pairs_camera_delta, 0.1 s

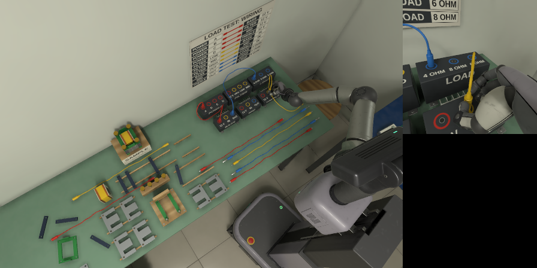R 355 -234 1488, -64 10 76, 32 -87 38, 8, tips 15 24 90, 15 54 92, 5 36 62, -8 34 56. Base. Camera 1329, 1 -40 -92

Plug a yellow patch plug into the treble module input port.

position x=+0 y=+0 z=+0 grip=-7 thumb thumb_x=+0 thumb_y=+4 thumb_z=+0 index index_x=+1 index_y=-4 index_z=+0 middle middle_x=+0 middle_y=+0 middle_z=+0 ring ring_x=+0 ring_y=+0 ring_z=+0 | base forward=+0 left=+0 turn_left=+0.0
